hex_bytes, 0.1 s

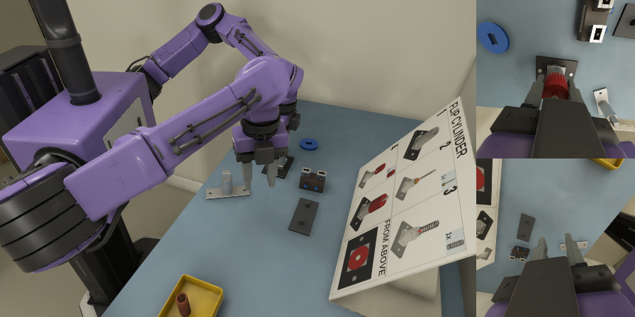R 32 412 443, 0 100 0, -99 0 -16, 38. L 105 506 676, 0 100 0, -47 0 -89, 44. Base. Camera 574, -2 62 78, 100 3 0

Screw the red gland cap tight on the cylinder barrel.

8008008008008008009828037F68017FD801ADBA28800800800
